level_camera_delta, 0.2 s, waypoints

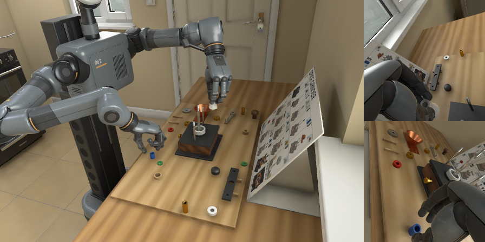R -147 553 746, 0 100 1, 88 -1 47, 28, tips 17 24 124, 26 69 125, 6 69 124, -13 40 67. L 74 392 780, -13 99 -2, -32 -2 95, 11, tips 17 -32 123, 25 -59 125, 6 -60 125, -13 -41 58. Base. Camera 610, -3 52 85, 100 7 0

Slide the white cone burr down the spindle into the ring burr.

R500500500500500500499t500500500i500499500m500500500r500500500 L462480520501500501489t501491497i500505498m500504498r500499499 B500500500
